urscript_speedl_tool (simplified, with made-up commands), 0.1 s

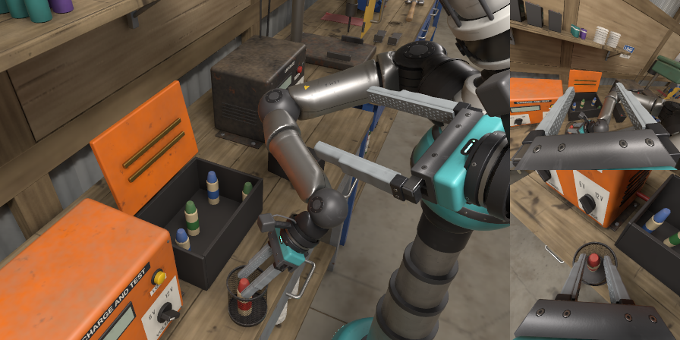R -17 683 486, -63 77 -12, -17 2 98, 34. L 106 244 375, -62 18 76, 68 -37 64, 80. Camera 779, 0 63 77, 100 0 0

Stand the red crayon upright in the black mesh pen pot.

right: speedl(in_tool([0.015, -0.003, -0.026, 0.00, 0.00, 0.00]), a=5)
right: rq_move(115)
left: speedl(in_tool([0.000, 0.000, 0.000, 0.00, 0.00, 0.00]), a=5)
left: rq_move(0)
